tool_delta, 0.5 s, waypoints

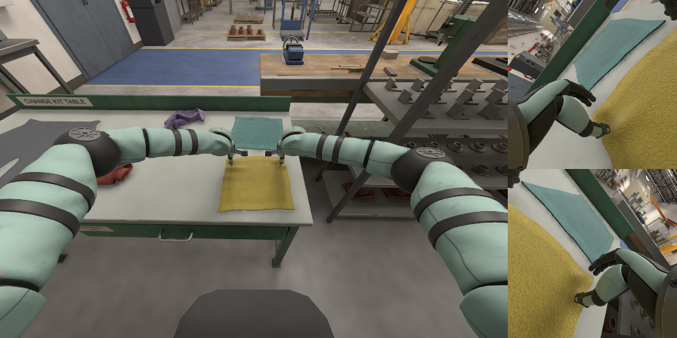R 111 508 501, 0 100 3, 0 -3 100, 48, tips 13 9 105, 17 69 105, 4 70 105. L -93 508 501, 1 100 3, 0 3 -100, 47, tips 13 -9 105, 17 -70 105, 4 -69 105. Base. Head 0 42. Camera 751, 0 76 65, 100 0 0

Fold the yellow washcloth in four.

R503496527500500500501t500500500i500500500m500500500 L502508526500500500500t500500500i500500500m500501500 B500500500 E499500
